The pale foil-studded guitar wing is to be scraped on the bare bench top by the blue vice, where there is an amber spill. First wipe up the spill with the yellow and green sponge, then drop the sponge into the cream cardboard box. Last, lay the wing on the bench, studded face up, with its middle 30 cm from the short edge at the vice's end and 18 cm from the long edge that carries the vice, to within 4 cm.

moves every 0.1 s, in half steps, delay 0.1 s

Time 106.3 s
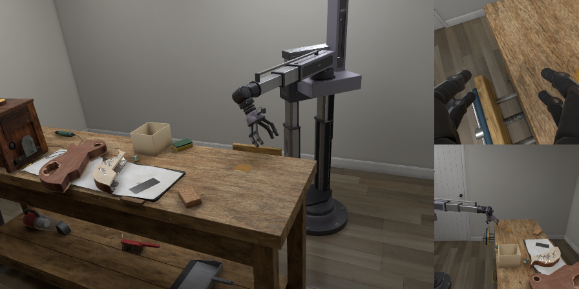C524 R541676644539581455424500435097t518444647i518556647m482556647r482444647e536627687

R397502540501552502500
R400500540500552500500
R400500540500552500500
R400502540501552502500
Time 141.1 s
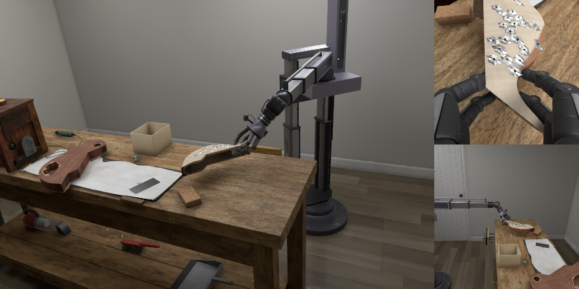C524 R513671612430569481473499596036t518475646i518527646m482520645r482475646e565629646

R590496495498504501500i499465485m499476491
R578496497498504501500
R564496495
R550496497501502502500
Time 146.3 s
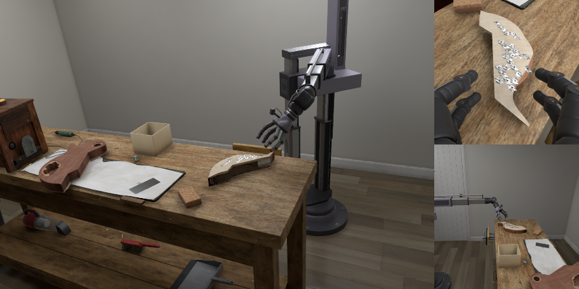C524 R539665611429569484477498597079t518453646i518547646m482548647r482453646e591624644

hold
hold
hold
hold
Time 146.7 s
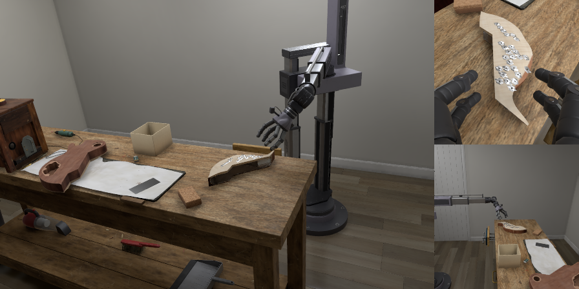C524 R539664611430569484477498597079t518453646i518547646m482548647r482453646e591622644

hold
hold
hold
hold
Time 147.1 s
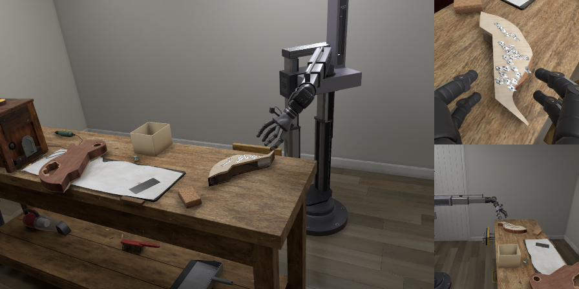C524 R539664611430569484477498597079t518453646i518547646m482548647r482453646e591622644

hold
hold
hold
hold
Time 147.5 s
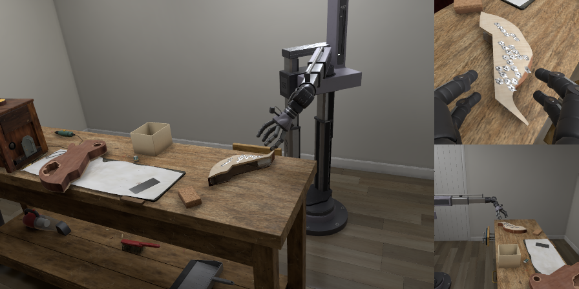C524 R539664611430569484477498597079t518453646i518547646m482548647r482453646e591622644

hold
hold
hold
hold
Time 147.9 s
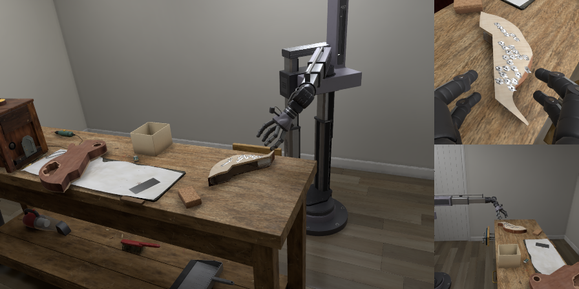C524 R539664611430569484477498597079t518453646i518547646m482548647r482453646e591622644

done
